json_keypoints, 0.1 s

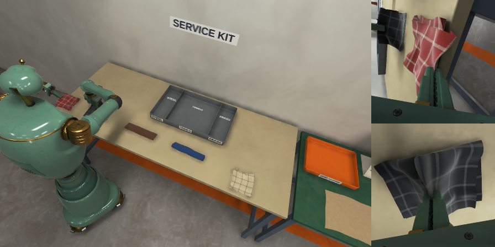R 453 41 69, 0 -1 -100, 1 -100 1, 3. L 458 393 22, -1 -88 -48, 1 48 -88, 2. Base. Camera -358 -900 1287, 60 17 -78, 35 -93 7
{"right": {"points": [452.5, 42.0, 189.2, 452.6, 52.2, 69.1, 452.8, 29.2, 69.4]}, "left": {"points": [459.4, 498.2, 79.2, 458.3, 398.0, 12.4, 458.1, 387.4, 31.9]}, "base": [0.0, 0.0, 0.000]}

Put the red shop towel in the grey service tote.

{"right": {"points": [452.8, 42.0, 189.4, 452.9, 50.7, 69.3, 453.0, 30.7, 69.6]}, "left": {"points": [459.8, 508.7, 78.8, 458.6, 408.8, 11.1, 458.4, 397.5, 32.0]}, "base": [0.2, 0.0, 0.000]}
